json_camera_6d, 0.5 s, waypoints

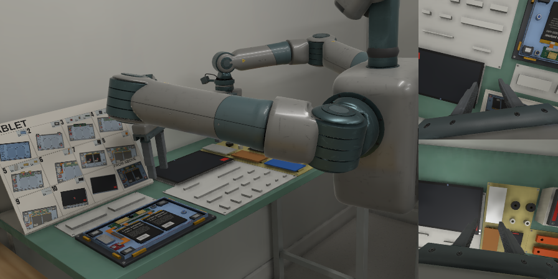R 56 -9 1665, 3 97 24, 72 -18 66, 60. L -156 91 1449, 12 93 35, -39 37 -84, 60. Base. Camera 548, -8 -95 -29
{"right": {"position": [0.056, -0.009, 1.665], "rotation": [-0.688, -0.156, 0.708, 0.725, -0.183, 0.664], "gripper": 0.060}, "left": {"position": [-0.156, 0.091, 1.449], "rotation": [0.912, 0.041, -0.407, -0.392, 0.370, -0.842], "gripper": 0.060}, "base": [0.000, 0.000, 0.000]}

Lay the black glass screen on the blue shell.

{"right": {"position": [0.008, 0.026, 1.652], "rotation": [-0.703, -0.159, 0.693, 0.711, -0.162, 0.684], "gripper": 0.060}, "left": {"position": [-0.146, 0.084, 1.505], "rotation": [0.708, 0.152, -0.690, -0.689, 0.362, -0.628], "gripper": 0.060}, "base": [0.000, 0.000, 0.000]}
